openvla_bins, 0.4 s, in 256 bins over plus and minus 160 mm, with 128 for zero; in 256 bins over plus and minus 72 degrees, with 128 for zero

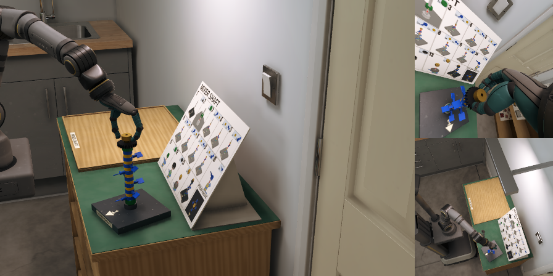R -205 -6 1417, -1 93 38, 96 12 -27, 31, tips 12 18 104, 20 61 105, 5 61 105. Base. Camera 760, 0 -93 -38

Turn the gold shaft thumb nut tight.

128 128 128 128 128 128 92 128 130 128 128 126 127 128 126 128 128 128 128
